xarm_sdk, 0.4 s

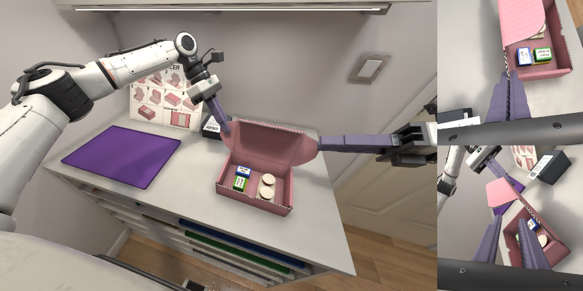R 490 -150 202, 5 96 -27, 51 -26 -82, 28. L 539 117 157, -13 -54 -83, -99 7 11, 2. Base. Head 17 43. Camera 149 25 451, 70 22 -68, 30 -95 0
right.set_servo_cartesian([490.1, -150.1, 202.2, -108.2, -30.2, 6.4])
right.set_gripper_position(186)
left.set_servo_cartesian([539.1, 116.6, 157.0, 172.3, -32.8, -89.7])
left.set_gripper_position(13)
base.move(0.0, 0.0, 0.0)
head.move(17.3, 43.0)

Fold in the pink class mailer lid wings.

right.set_servo_cartesian([501.5, -158.9, 204.9, -129.6, -39.2, 32.3])
left.set_servo_cartesian([539.1, 116.9, 157.4, 172.2, -32.8, -89.7])
left.set_gripper_position(0)
head.move(17.2, 43.0)
